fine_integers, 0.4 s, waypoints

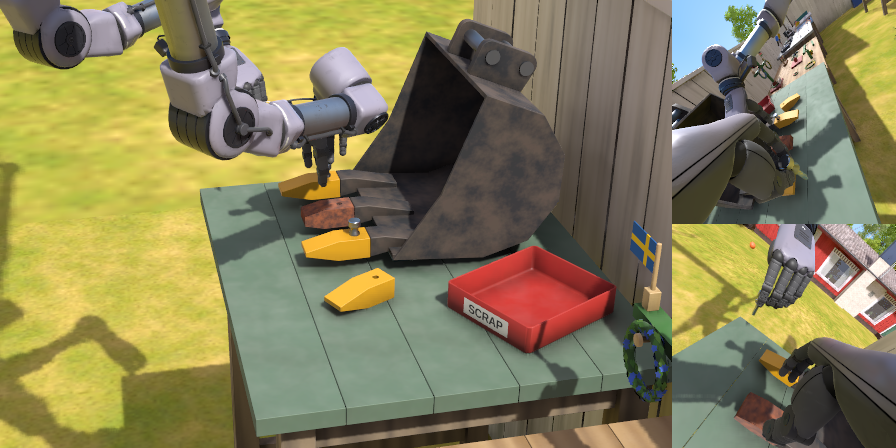R 479 -60 117, 0 0 -100, 59 81 0, 60, tips 15 10 125, 24 84 125, 5 85 125, -14 84 122, -36 85 110. L 462 115 149, 6 -11 -99, 16 98 -10, 0, tips 15 -40 123, 22 -62 125, 5 -48 124, -11 -51 122, -29 -52 110. Base. Camera -770 -1223 879, 66 60 -45, 67 -74 0
47894,-5960,11684,9735,29859,-11,5980,1462,960,12454,2386,8393,12540,500,8486,12513,-1413,8446,12179,-3607,8524,10967,46187,11461,14888,2470,30642,-1563,0,1535,-4023,12251,2180,-6212,12528,500,-4796,12355,-1106,-5053,12194,-2919,-5247,10957,0,0,0

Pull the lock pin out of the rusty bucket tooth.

47967,-5966,11713,9732,29854,-9,6002,1456,916,12455,2349,8402,12537,500,8543,12532,-1454,8495,12177,-3557,8517,10970,50586,10376,13130,644,30812,-1889,0,1734,-4385,12171,2079,-5600,12322,500,-4906,12398,-1114,-5045,12195,-2922,-5160,10955,4,-11,3
